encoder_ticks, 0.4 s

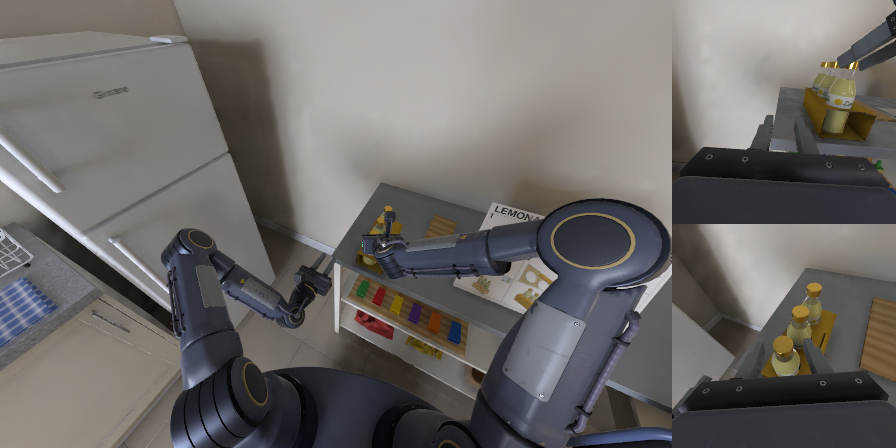R joints -12 38 16 117 -132 39 -57, 553 -24 153, 81 17 -56, 20 -98 0, 56. L joints 38 72 23 128 140 82 -47, 500 125 58, 95 -30 0, -30 -95 1, 30. Torso joints 538. Camera 54 16 703, 69 13 -72, 18 -98 0
1914,2481,2236,3377,548,2493,1399,56,2482,2872,2312,3500,3636,2983,1511,30,538

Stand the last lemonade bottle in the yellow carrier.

1935,2299,2252,3545,570,2467,1415,56,2482,2872,2312,3500,3637,2983,1511,30,538
